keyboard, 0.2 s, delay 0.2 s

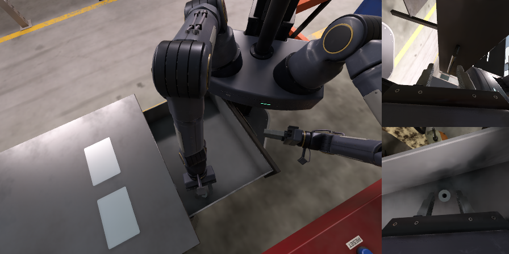R -1 740 44, 14 87 -48, -96 0 -28, 48. L 276 721 282, -93 22 30, -26 -96 -13, 50. Camera 761, -6 91 41, 100 7 0

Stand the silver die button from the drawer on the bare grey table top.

R> d1 x48
